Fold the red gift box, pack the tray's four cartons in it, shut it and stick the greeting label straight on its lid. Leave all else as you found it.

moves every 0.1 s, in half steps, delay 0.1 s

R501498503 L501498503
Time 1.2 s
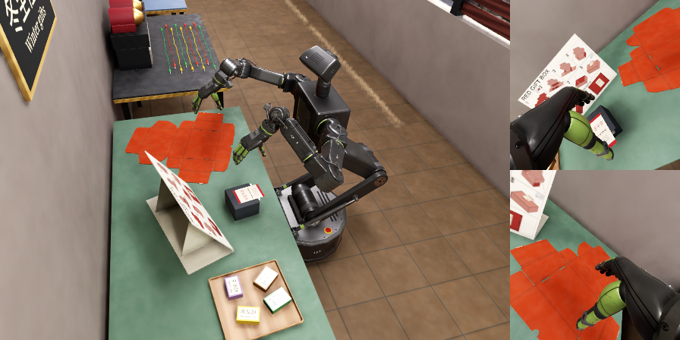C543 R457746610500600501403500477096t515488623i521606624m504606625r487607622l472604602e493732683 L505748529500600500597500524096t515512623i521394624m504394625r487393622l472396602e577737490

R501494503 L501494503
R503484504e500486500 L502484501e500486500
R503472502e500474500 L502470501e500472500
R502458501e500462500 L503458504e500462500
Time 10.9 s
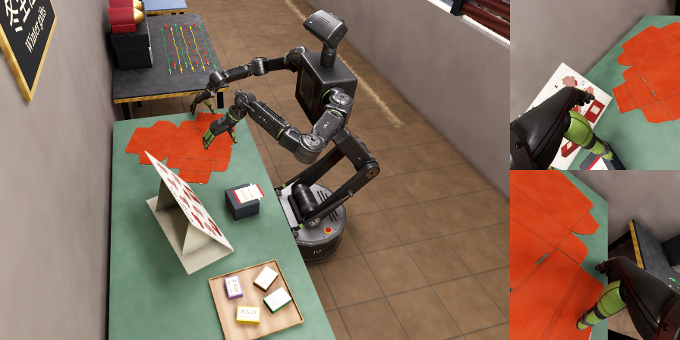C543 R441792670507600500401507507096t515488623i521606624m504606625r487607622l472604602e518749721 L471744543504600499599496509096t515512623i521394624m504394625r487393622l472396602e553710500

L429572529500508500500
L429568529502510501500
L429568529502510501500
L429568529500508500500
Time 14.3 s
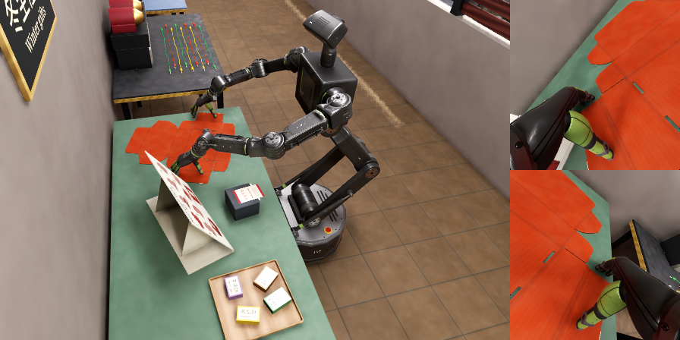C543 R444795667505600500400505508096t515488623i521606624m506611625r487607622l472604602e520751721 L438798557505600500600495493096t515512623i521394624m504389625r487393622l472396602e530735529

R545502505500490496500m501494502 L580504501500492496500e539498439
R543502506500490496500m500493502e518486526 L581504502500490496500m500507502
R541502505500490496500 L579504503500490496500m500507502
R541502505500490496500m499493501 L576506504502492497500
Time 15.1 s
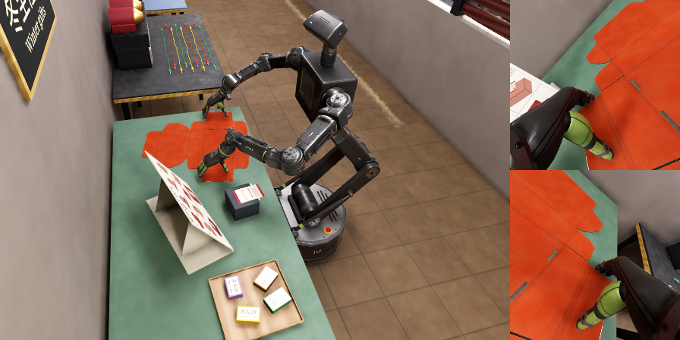C543 R460795669506600500400506494096t515488623i521606624m505606625r487607622l472604602e529746732 L468797559505600501600495506096t515512623i521394624m504393625r487393622l472396602e547736509

R542502503499490497500m499496501 L578508505500492496500
R542502503499492497500 L579508506500490496500e531502478
R542502503500492496500 L579508506501490494500e528498479
R540502502502492497500 L579508506501490494500m501507501
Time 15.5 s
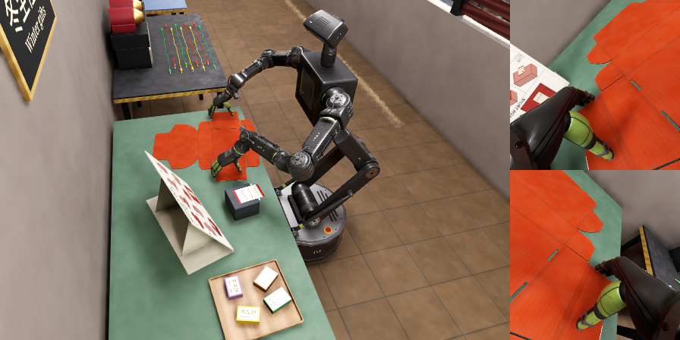C543 R468795670506600501401506488096t515488623i521606624m504606625r487607622l472604602e533742736 L483797560504600501599496512096t515512623i521394624m504393625r487393622l472396602e554737504

R542502503501492498500 L579508506499492493500
R542502503499490497500 L579508506499492493500
R543502501499490497500m500497501 L578508507501490494500
R543502501499492497500 L578508507501490494500m499507502
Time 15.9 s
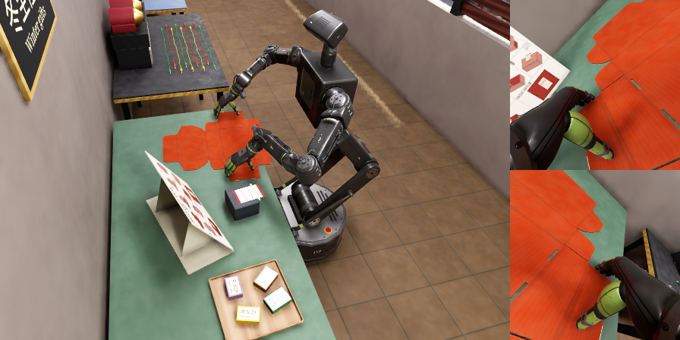C543 R475795670506600501402506482096t515488623i521606624m504606625r487607622l472604602e536739739 L496797561504600501598496518096t515512623i521394624m505393625r487393622l472396602e559738501

R543502501502492497500 L579510506501492494500i500501500
R538502501502492497500 L575510506501492494500e523506492
R526502499 L551510503501494494500m499508502
R513502501499498497500 L524508502m499509502
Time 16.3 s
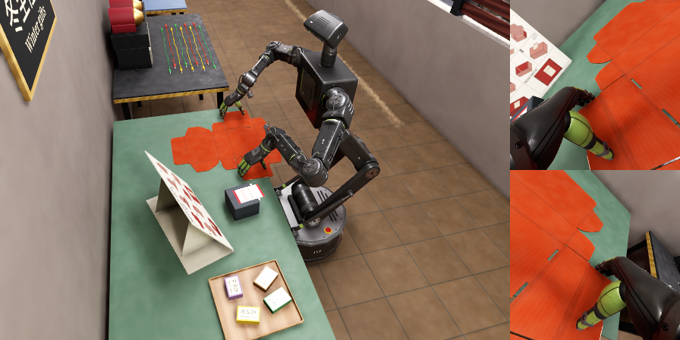C543 R483795671506600502403506477096t515488623i521606624m503606625r487607622l472604602e540735742 L510797563504600501597496523096t515512623i521394624m504392625r487393622l472396602e564740499

R504502500m501497500 Li500501501
hold
R503496499t500505501i500495501m500499500r500494500l500496502 L505504498t500495501i500509502m500511501r500506500l500504502
R497468496t500511501i500488501m501500500r500488500l500491505 L499476497t500489501i500516501m500514500r500512500l500509505
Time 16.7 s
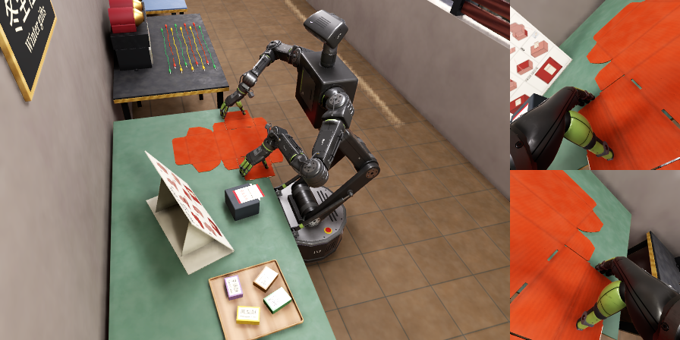C543 R483795671506600501403506476096t515488623i521606624m504606625r487606622l472604602e540734743 L511797563504600501597496524096t515512623i521395624m504393625r487393622l472396602e565740499

R490440494t500515501i500485501m500501500r500488500 L493448496t500485501r500512500l500507504
R491450495t500513500i500488500r500488500l501494503 L493454496t500487500i500510499m500511499r500512500l501506503
Rt500512500i500488500r500488500l501491503 L499480497t500488500i500512500m500512500r500512500l501510503
R500496500t500513500i500489500r500488500l500490502 Lt500488500i500513500m500512500r500512500l500511502
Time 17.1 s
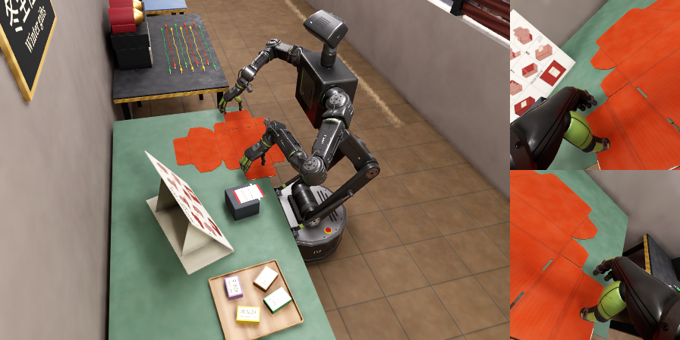C543 R482787670507600502403507476075t515507624i521586625m504606625r488588622l473592608e539732743 L510790563507600502597493524064t515493624i521415625m504413625r488412622l473408608e563737498

Rt500514500i500488500r500488500l500488501 Lt500488500i500513500m500512500r500512500l500511501
Rt500512500i500488500r500488500l500488500 Lt500489500i500512500m500512500r500512500l500512500
Rt500509500i500489500r500488500l500488500 Lt500491500i500505500m500512500r500512500l500512500
Rt500507500i500494500r500495500l500494500 L500500500t500491500i500505500m500505500r500505500l500510500
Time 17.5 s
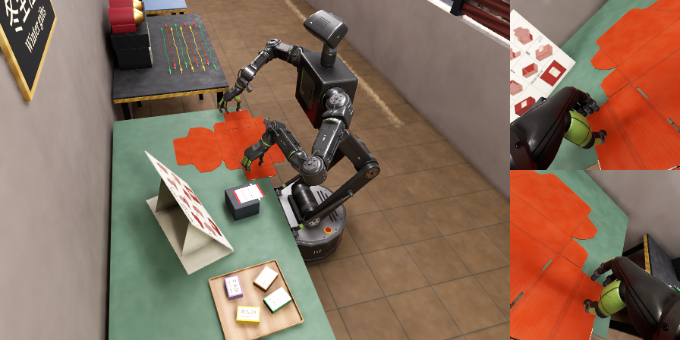C543 R481787670507600502403507476052t515522624i521571626m504606625r488572622l472576609e539732743 L510789563507600502597493524035t515480624i521430625m504429625r488428622l473425609e563737498

Rt500501500i500496500r500496500l500495500 Lt500497500m500504500r500504500l500505500
Rt500502500l500496500 Lt500497500i500502500
Rt500502499i500497499m500498500r500511500l500510500 Lt500496499i500503500m500502500r500502500l500501500
R503498499t501515496i500492498m500494501 Lt500499500i500501500m500501500
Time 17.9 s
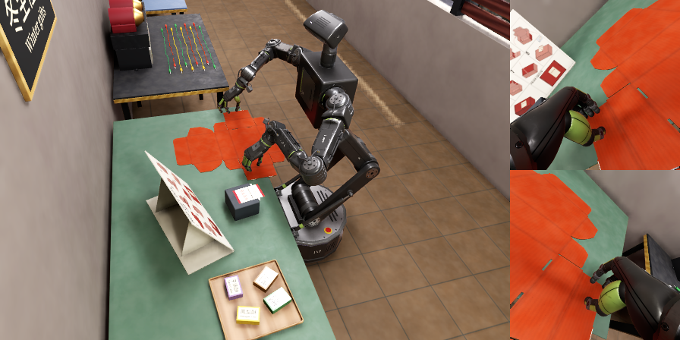C543 R481787670507600502403507476047t515525624i521567626m504606625r488569622l472571609e539732743 L509790563507600502597493524027t515475624i521433625m504432625r488431622l472430609e563737498

Rt500501500i500501500m500490500r500496500l500496500 Li500499500
Rm500488500r500495500 Lt500501500
Rm500489500r500494500 Li500499500 B499500500
Rm500488500r500496500 B492496500
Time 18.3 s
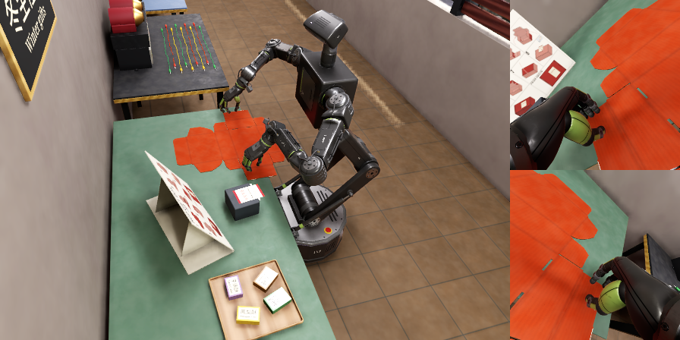C543 R482787670507600502403507476038t515528624i521567625m504594625r487572622l472571610e539732743 L509790563507600502597493524026t515474624i521433625m504433625r488432622l472430609e563737498

Rm500488500 B480490501
Rm500488500 B467483502
Rm500488500 B456477502
Rm500487500 B450474502
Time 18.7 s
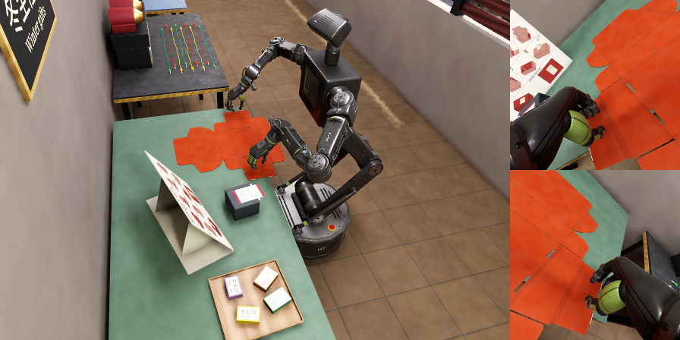C543 R490787676507600502403507476032t515526624i521567625m504578626r488568622l472570610e545732748 L518790569507600502597493524026t515474624i521432625m504433625r488432622l472430609e570737503

Rt501510498i500494499m500499499 L503498504 B450474502
Rt502522493i500488497m500499498 B455477502
Rt500498500i500501500m500497500 B463481502
Rm500495501 B476488501
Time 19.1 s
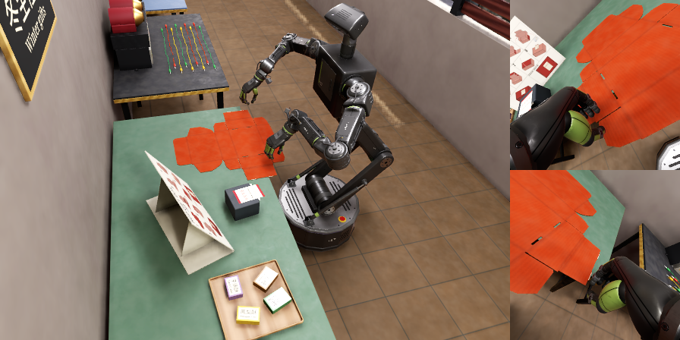C543 R508787692506600501403507475010t516540621i521559623m504572624r488568622l472570610e562732763 L537789585506600502597493525026t515474624i521432625m504433625r488432622l472430609e589737519

hold
hold
hold
hold
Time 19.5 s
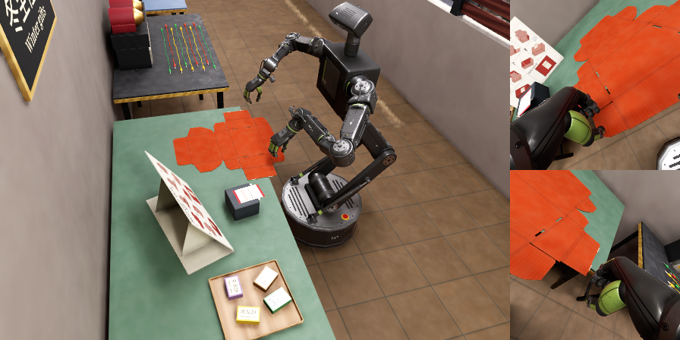C543 R510787694507600502403507475025t515527624i521567625m504568625r488568622l472570610e567733768 L539790587507600502597493525026t515474624i521432625m504433625r488432622l472430609e594737523

hold
hold
hold
hold
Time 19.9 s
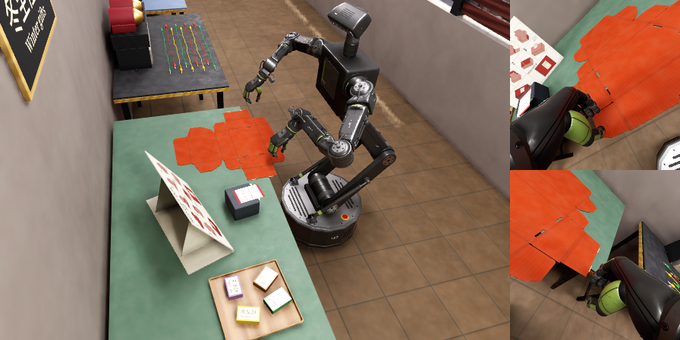C543 R511787694507600502403507475025t515527624i521567625m504568625r488568622l472570610e567732768 L540790587507600502597493525026t515474624i521432625m504433625r488432622l472430609e594737523

hold
hold
R504500493500502516500 L504498489503504515500
R508500486501506531500 L509498480504508530500
